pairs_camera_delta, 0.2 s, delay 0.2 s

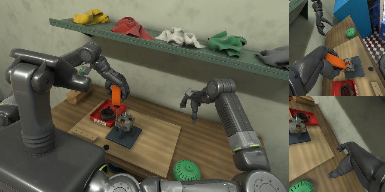R 198 76 744, -11 82 56, -23 -57 79, 91, tips 15 -6 124, 23 100 126, 6 100 125, -10 41 66, -22 39 60. L -126 6 744, -9 80 60, -99 -14 4, 36, tips 5 -23 123, 21 -74 125, 5 -74 126, -12 -73 122, -28 -72 109. Base. Camera 711, 11 -82 -56

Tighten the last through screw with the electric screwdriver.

R: position x=+0 y=+0 z=+0 rotation rx=-0.1 ry=+0.0 rz=-0.1 grip=+1 thumb thumb_x=+0 thumb_y=+0 thumb_z=+0 index index_x=+0 index_y=-1 index_z=+0 middle middle_x=+0 middle_y=+0 middle_z=+0 ring ring_x=+0 ring_y=+0 ring_z=+0 little little_x=+0 little_y=+0 little_z=+0 | L: position x=-3 y=+10 z=+7 rotation rx=+0.1 ry=-0.1 rz=+0.2 grip=-15 thumb thumb_x=+7 thumb_y=-39 thumb_z=-16 index index_x=+0 index_y=+17 index_z=-4 middle middle_x=+0 middle_y=+15 middle_z=-5 ring ring_x=+1 ring_y=+7 ring_z=-1 little little_x=+0 little_y=+0 little_z=+0 | base forward=+0 left=+0 turn_left=+0.0
